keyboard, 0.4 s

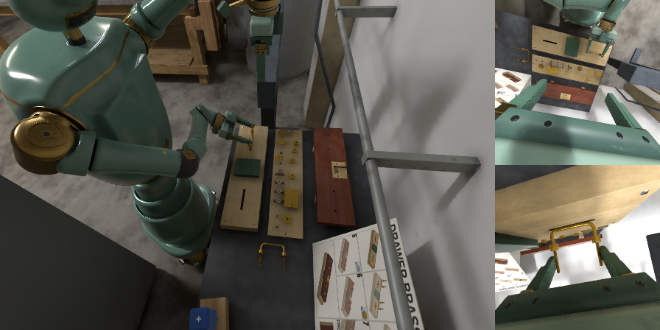R -31 714 660, 90 42 -13, 14 1 99, 81. L 22 346 566, 0 100 0, 13 0 99, 110. Base. Camera 811, -5 82 57, 100 6 0

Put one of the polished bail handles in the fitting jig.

R> f23 x11
